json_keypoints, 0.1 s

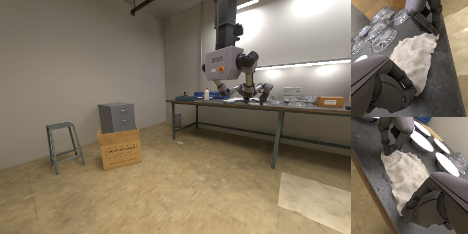R 620 -91 817, 0 0 -100, 73 68 0, 0, tips 14 46 124, 21 50 126, 5 45 124, -12 43 56, -28 40 51. L 623 94 816, 0 0 -100, -72 70 0, 0, tips 16 -53 119, 21 -58 126, 5 -42 118, -12 -43 55, -28 -40 51. Base. Camera -1119 -854 1037, 55 81 -21, 83 -56 -2
{"right": {"points": [620.3, -91.0, 937.2, 612.7, -97.9, 817.2, 627.3, -84.3, 817.2], "thumb": [14.0, 45.8, 123.9], "index": [20.7, 50.3, 125.6], "middle": [5.0, 45.2, 124.5], "ring": [-11.8, 43.0, 55.7], "little": [-27.7, 40.1, 50.6]}, "left": {"points": [623.6, 93.9, 936.0, 616.3, 101.0, 816.0, 630.6, 87.0, 816.0], "thumb": [15.5, -52.9, 119.3], "index": [21.4, -58.3, 126.3], "middle": [5.0, -41.5, 117.9], "ring": [-11.8, -42.8, 55.4], "little": [-27.7, -39.9, 51.0]}, "base": [0.0, 0.0, 0.000]}

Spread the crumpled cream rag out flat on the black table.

{"right": {"points": [620.3, -92.1, 940.7, 613.4, -98.8, 820.7, 628.0, -85.1, 820.8], "thumb": [20.8, 82.5, 101.9], "index": [18.7, 28.3, 115.3], "middle": [5.0, 28.6, 113.0], "ring": [-11.6, 42.1, 55.6], "little": [-27.5, 39.9, 50.8]}, "left": {"points": [622.4, 94.6, 939.5, 615.9, 101.2, 819.5, 630.4, 87.1, 819.6], "thumb": [19.9, -75.3, 105.1], "index": [19.4, -35.1, 116.1], "middle": [5.0, -38.5, 115.8], "ring": [-11.6, -42.6, 55.6], "little": [-27.3, -39.5, 51.3]}, "base": [0.1, -0.1, 0.000]}
